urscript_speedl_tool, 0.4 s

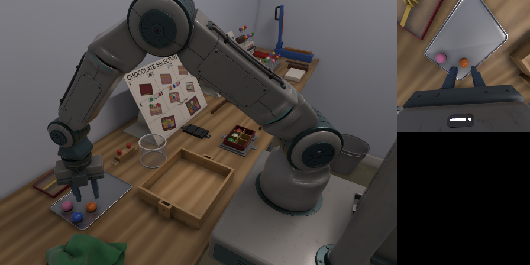R -283 569 496, 0 100 0, 95 0 31, 35. Base. Camera 636, 3 56 83, 100 -6 0

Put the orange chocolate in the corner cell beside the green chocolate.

speedl(in_tool([-0.001, 0.001, 0.020, 0.00, 0.00, 0.00]), a=5)
rq_move(173)
set_base([0.000, 0.000, 0.000])
